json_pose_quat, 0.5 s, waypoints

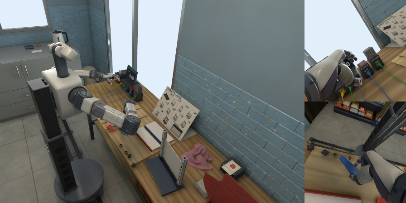R 323 -320 100, 18 -38 -91, -91 30 -30, 16, tips 15 25 124, 15 67 125, 6 45 62, -10 43 56, -22 41 51. L 588 239 191, 53 -31 -79, -73 31 -61, 64, tips 15 -7 124, 24 -86 126, 6 -87 125, -10 -40 66, -22 -39 60. Base. Camera -315 -1251 1176, 57 60 -57, 75 -66 6
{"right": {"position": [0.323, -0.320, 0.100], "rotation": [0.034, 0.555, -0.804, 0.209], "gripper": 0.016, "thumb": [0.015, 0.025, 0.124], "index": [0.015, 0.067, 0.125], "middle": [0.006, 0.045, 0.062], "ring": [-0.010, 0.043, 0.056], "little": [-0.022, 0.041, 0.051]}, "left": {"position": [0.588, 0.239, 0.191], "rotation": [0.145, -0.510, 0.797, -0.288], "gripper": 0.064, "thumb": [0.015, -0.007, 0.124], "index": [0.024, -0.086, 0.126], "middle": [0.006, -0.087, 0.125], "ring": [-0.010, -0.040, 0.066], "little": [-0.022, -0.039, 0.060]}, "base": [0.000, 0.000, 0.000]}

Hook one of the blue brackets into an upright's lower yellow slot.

{"right": {"position": [0.311, -0.520, 0.111], "rotation": [0.090, 0.399, -0.813, 0.414], "gripper": 0.001, "thumb": [0.015, 0.042, 0.120], "index": [0.017, 0.050, 0.121], "ring": [-0.011, 0.044, 0.056], "little": [-0.021, 0.041, 0.051]}, "left": {"position": [0.588, 0.239, 0.192], "rotation": [0.146, -0.510, 0.797, -0.288], "gripper": 0.065, "little": [-0.021, -0.039, 0.060]}}
